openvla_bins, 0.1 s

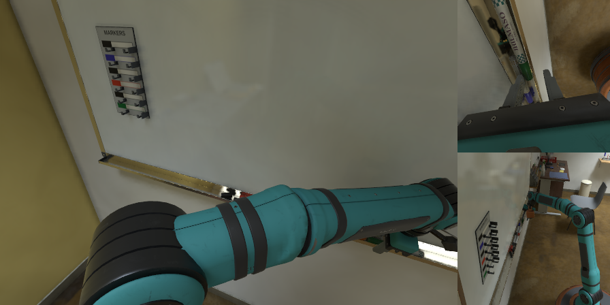R 414 246 620, -3 64 76, -38 70 -61, 36. Camera 1432, 1 -86 -52

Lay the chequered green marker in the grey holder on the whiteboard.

138 128 125 126 132 124 84
